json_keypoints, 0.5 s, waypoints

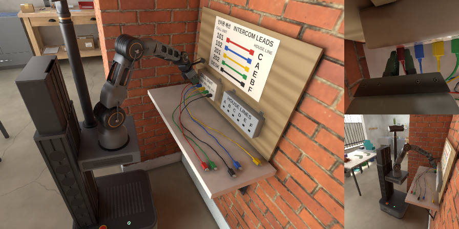R 565 232 114, 57 7 -82, 12 -99 0, 17. Base. Camera 116 -806 679, 24 77 -59, 96 -26 5
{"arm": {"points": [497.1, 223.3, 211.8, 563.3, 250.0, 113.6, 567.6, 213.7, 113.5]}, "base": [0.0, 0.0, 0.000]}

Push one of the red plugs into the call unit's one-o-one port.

{"arm": {"points": [495.6, 223.2, 212.6, 561.0, 257.3, 114.5, 567.2, 206.0, 114.3]}, "base": [-0.3, 0.0, 0.000]}
